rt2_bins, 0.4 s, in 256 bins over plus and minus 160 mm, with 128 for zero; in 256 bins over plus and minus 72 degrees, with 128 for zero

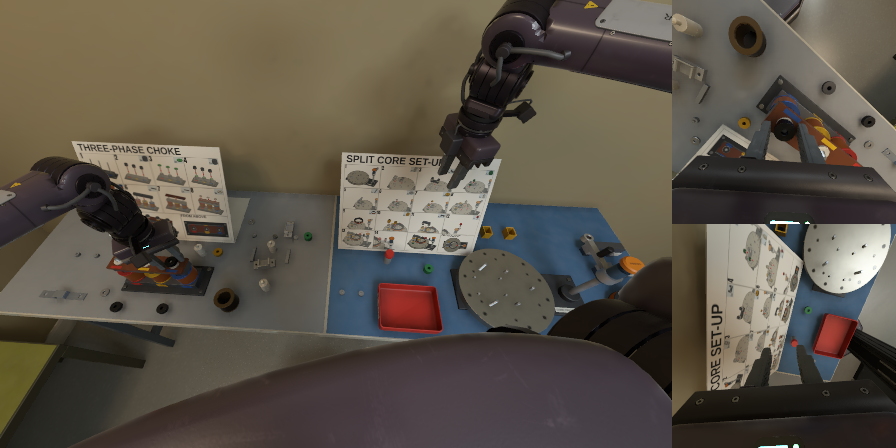R 455 -355 313, 0 0 -100, -100 0 0, 33. L 504 324 130, 0 0 -100, -28 96 0, 35. Base. Camera 126 -18 706, 55 -14 -82, -24 -97 0

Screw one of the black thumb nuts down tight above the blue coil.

0 128 128 128 128 128 128 178 128 128 128 128 128 160 226 128 128 128
